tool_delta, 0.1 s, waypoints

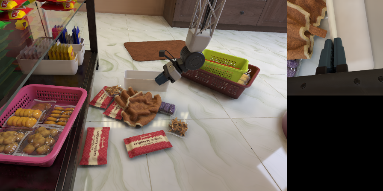R 113 463 753, -71 71 -4, -6 -1 100, 3. Camera 532, 5 60 80, 100 -8 0

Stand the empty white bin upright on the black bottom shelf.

R499499500500500501497
